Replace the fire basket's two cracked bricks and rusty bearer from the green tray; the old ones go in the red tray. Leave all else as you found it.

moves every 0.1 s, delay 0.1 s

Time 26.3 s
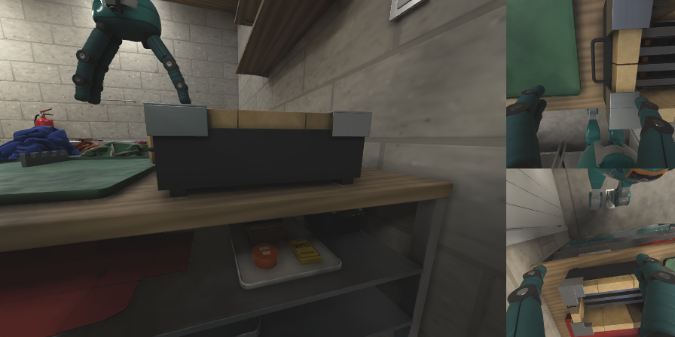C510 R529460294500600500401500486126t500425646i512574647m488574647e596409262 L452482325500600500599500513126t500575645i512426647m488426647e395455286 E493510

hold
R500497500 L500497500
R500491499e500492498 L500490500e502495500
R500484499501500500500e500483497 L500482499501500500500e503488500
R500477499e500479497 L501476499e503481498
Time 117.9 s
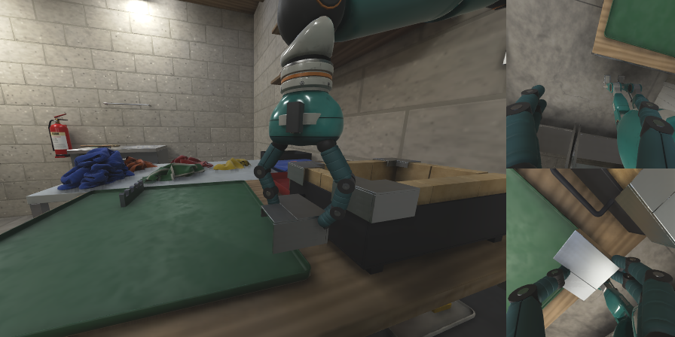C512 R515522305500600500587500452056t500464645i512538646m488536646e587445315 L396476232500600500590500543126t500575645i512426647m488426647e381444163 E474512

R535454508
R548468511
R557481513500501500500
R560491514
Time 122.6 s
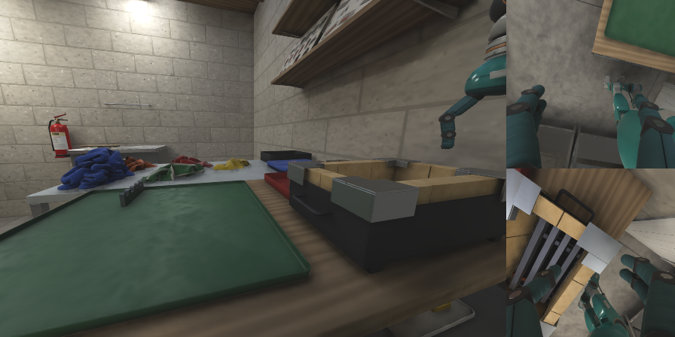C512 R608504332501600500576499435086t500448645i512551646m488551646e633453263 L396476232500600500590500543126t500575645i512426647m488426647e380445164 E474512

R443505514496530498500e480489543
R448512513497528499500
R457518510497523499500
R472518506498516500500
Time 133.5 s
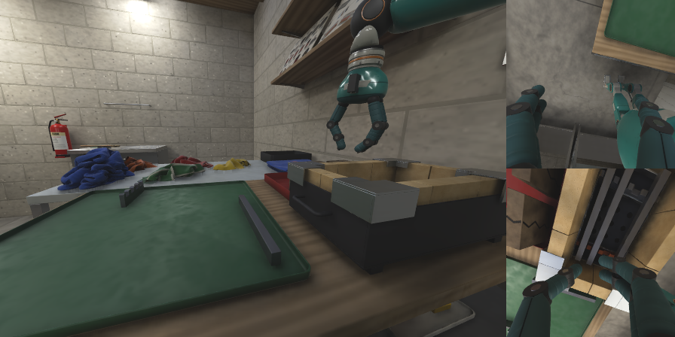C512 R557506345497600505559506420024t500479646i512520646m488520646e614446296 L396476232500600500590500543126t500575645i512426647m488426647e380445163 E474512

R540533504502523501500
R528540503502519501500
R515534502501513500500
R506522501501507500500
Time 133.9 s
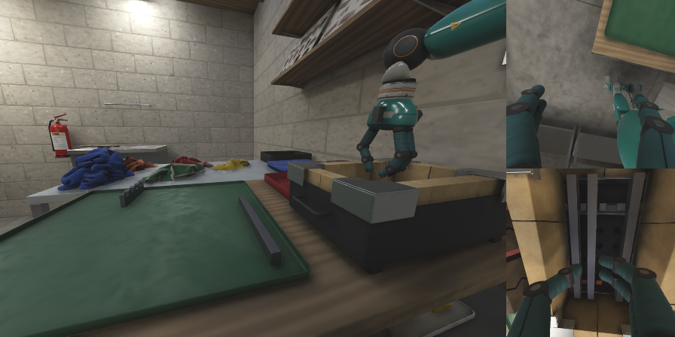C512 R572521347497600508530509405024t500479646i512520646m488520646e622449287 L396476232500600500590500543126t500575645i512426647m488426647e380445163 E474512

R501511500501503500500
hold
hold
R500500500
R500501500
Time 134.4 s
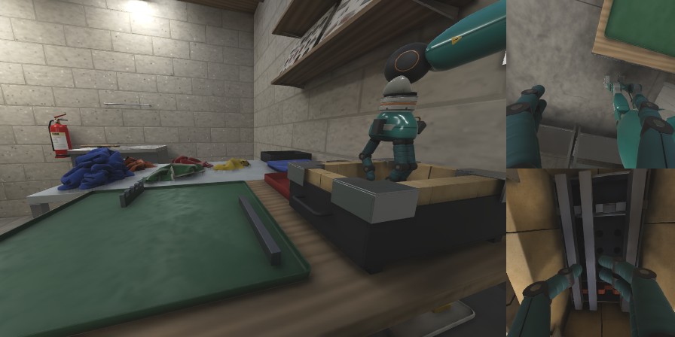C512 R573525347497600509526509404024t500479646i512520646m488520646e622450287 L396476232500600500590500543126t500575645i512426647m488426647e380445163 E474512

R500506501
R500512501
R501515502
R501515502
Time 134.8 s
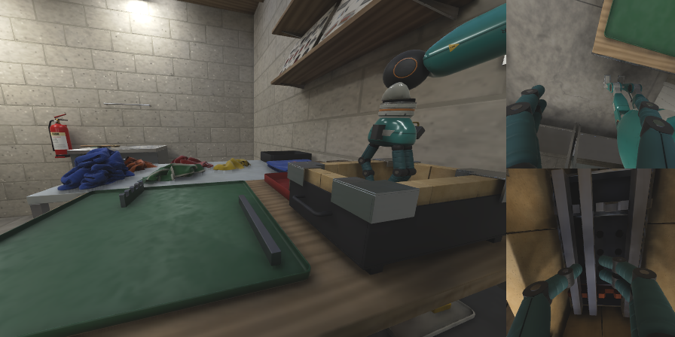C512 R573529347497600509526509404024t500479646i512520646m488520646e622450288 L396476232500600500590500543126t500575645i512426647m488426647e380445163 E474512

R500512501
R500509500
R500508500
R500507500
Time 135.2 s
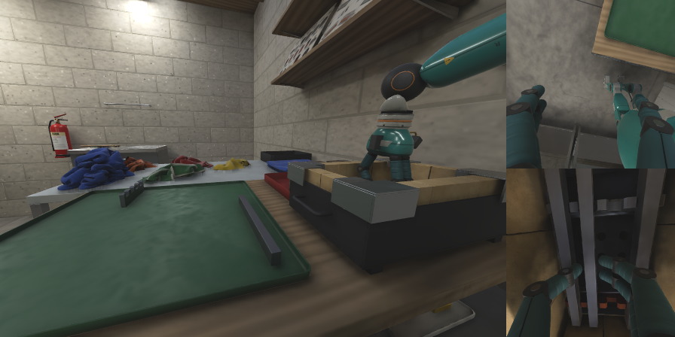C512 R573534348497600509526509404023t500480645i512520646m488520646e621451289 L396476232500600500590500543126t500575645i512426647m488426647e380445163 E474512

R500504500
Rt500498500
R500501501t500497500
Rt500497501
Ri500496500m500496500
R500502501t500498501i500495500m500495500
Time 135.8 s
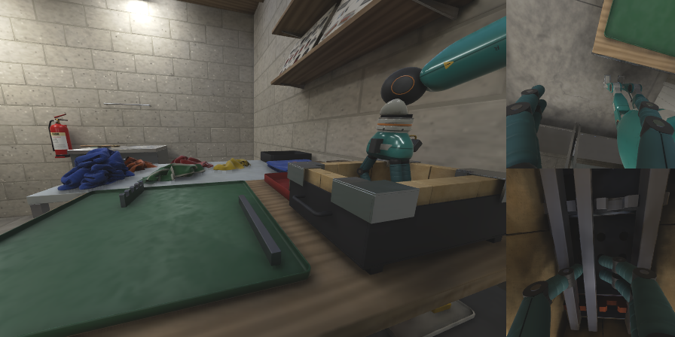C512 R573535348497600509526510404022t500481645i512520646m488520646e621451290 L396476232500600500590500543126t500575645i512426647m488426647e380445163 E474512

R500504501
Ri500495500m500495500
Ri500495500m500495500
R500501500499500500500i500495500m500495500
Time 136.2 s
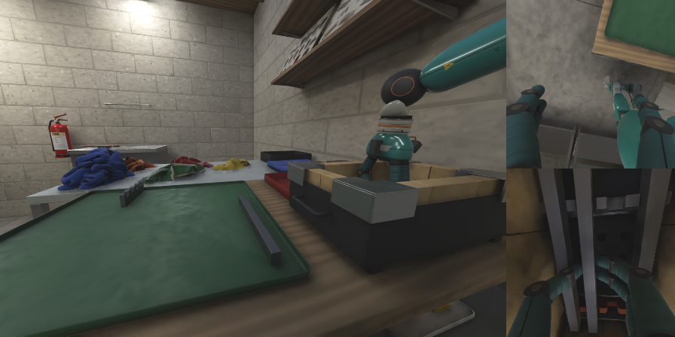C512 R573536348497600509526510404016t500481645i512515647m488515647e621451290 L396476232500600500590500543126t500575645i512426647m488426647e380445163 E474512

Rt500504499i500496498m500496498
Rt500518493i500487494m500487494
Rt500530485i500479489m500479489
Rt500532482i500475487m500475487
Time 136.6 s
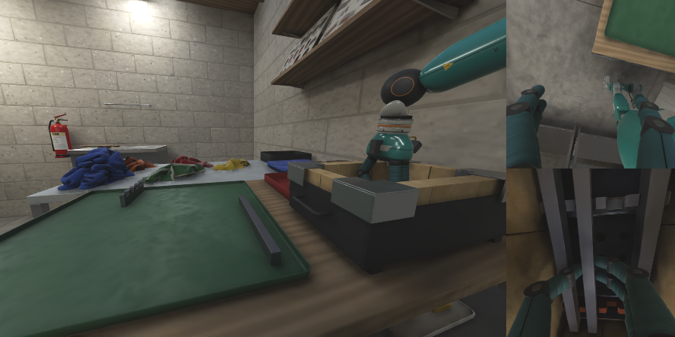C512 R573536348497600509526509404012t500482645i512512646m488512646e621451290 L396476232500600500590500543126t500575645i512426647m488426647e380445163 E474512

Ri500474487m500474487
R500498500
R500493500
R500487500
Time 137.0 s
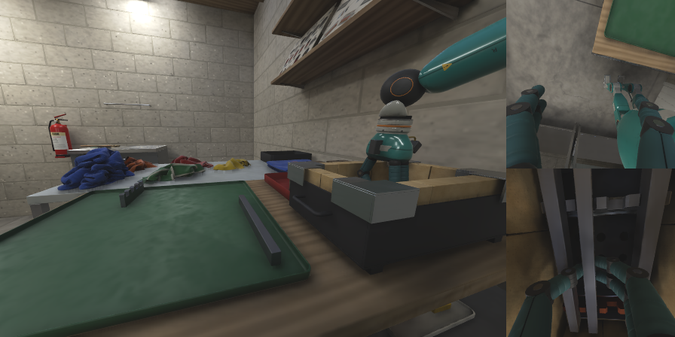C512 R573536348497600508526509404011t500484644i512512646m488512646e620451290 L396476232500600500590500543126t500575645i512426647m488426647e380445163 E474512

R499480500
R498474500
R499466500
R499460500
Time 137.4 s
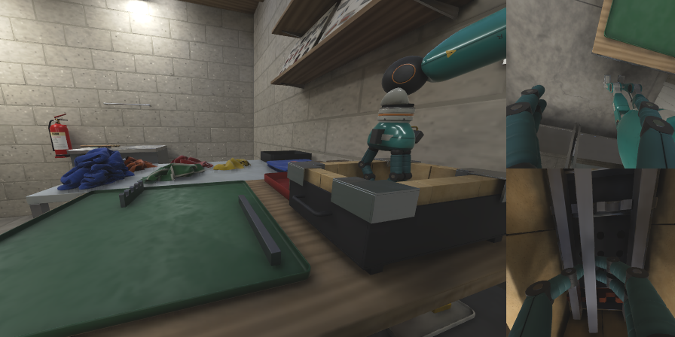C512 R573529348497600509526509404010t500484644i512512646m488512646e621450288 L396476232500600500590500543126t500575645i512426647m488426647e380444163 E474512

R500453500
R491453498500497500500
R475459496500491500500
R458471495499484500500
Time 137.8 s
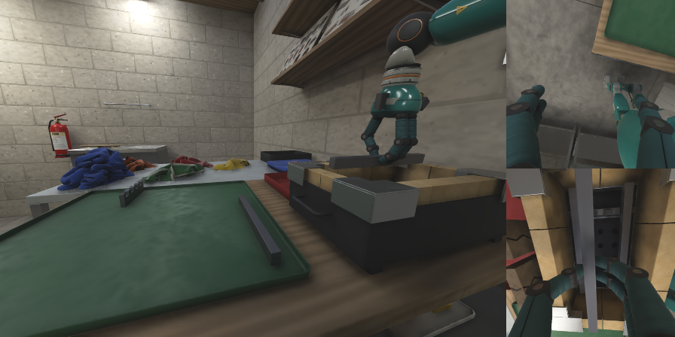C512 R572510347497600509528509404010t500484644i512512647m488512647e622448286 L396476232500600500590500543126t500575645i512426647m488426647e380445163 E474512

R446485494499479499500e476494528
R440495492499476499500e471492531
R438497492499474499500e466492532
R439500491499473499500e461493532
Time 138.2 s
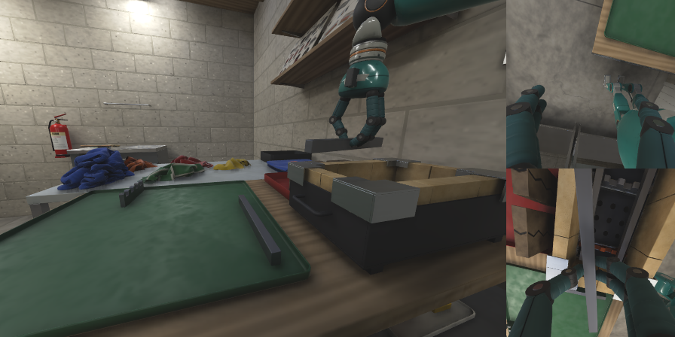C512 R550503344496600506555508417010t500484644i512512647m488512647e613446297 L396476232500600500590500543126t500575645i512426647m488426647e380444163 E474512

R438502491499471500500
R438503492499470500500
R438507492499470499500
R440512492499470499500e448503524
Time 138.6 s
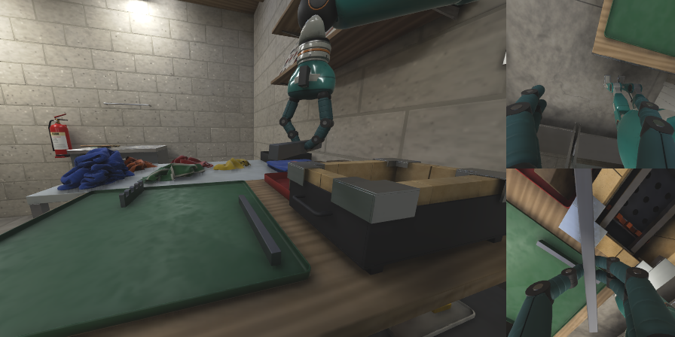C512 R522504340496600503586505448010t500484644i512512647m488512647e594444311 L396476232500600500590500543126t500575645i512426647m488426647e380445163 E474512

R442517492500471499500e449506520
R445523492500472499500e448510517
R450532493500473499500e451517514
R461541495500476499500e461521510
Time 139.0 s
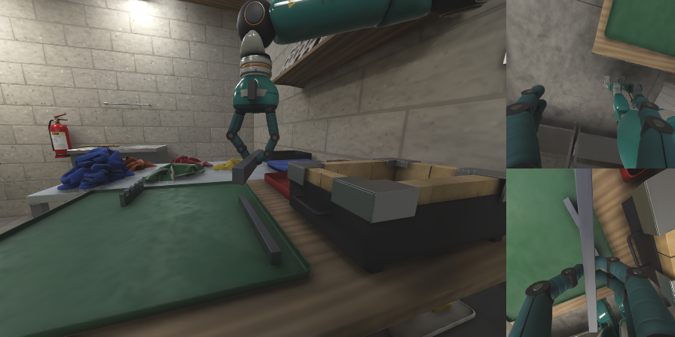C512 R497513337498600500600502491010t500484644i512512647m488512647e570447320 L396476232500600500590500543126t500575645i512426647m488426647e380444163 E474512

R474547496501479500500e470526508
R485541498501484500500e481522505
R493531499500490500500e488517503
R498515500500495501500i500473485m500473485e497508501
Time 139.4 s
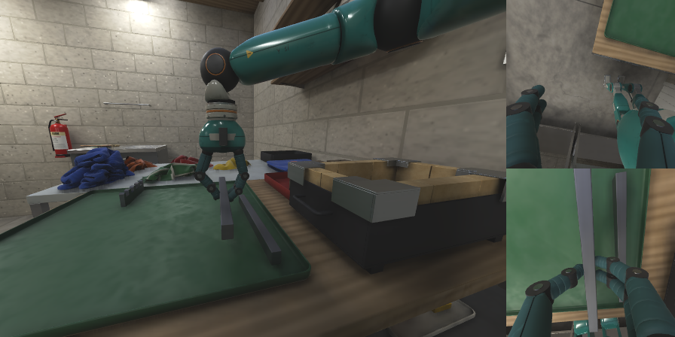C512 R483532335500600500597500524010t500484644i512512647m488512647e556457324 L396476232500600500590500543126t500575645i512426647m488426647e380444163 E474512

Re500502500
R501499500
hold
hold
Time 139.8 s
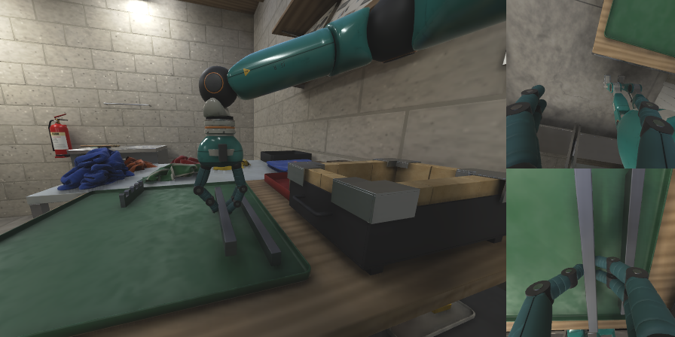C512 R483537335499600500596501528010t500484644i512512646m488512647e555460324 L396476232500600500590500543126t500575645i512426647m488426647e381445163 E474512

R501504499501501500500
R501510499502501500500
R501514499
R500513499501500501500
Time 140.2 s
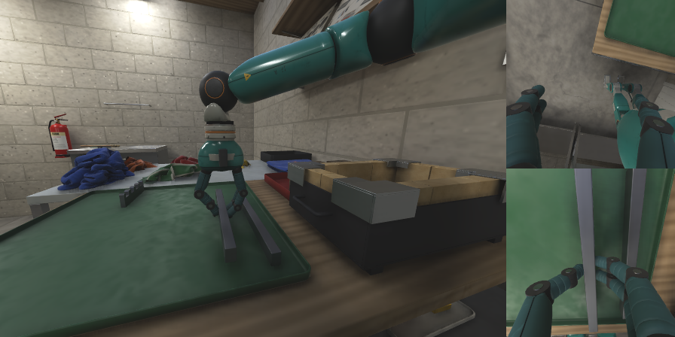C512 R483540335499600501596500527010t500484644i512512646m488512647e555461324 L396477232500600500590500543126t500575645i512426647m488426647e381445163 E474512

R500510499
R500506499
hold
hold
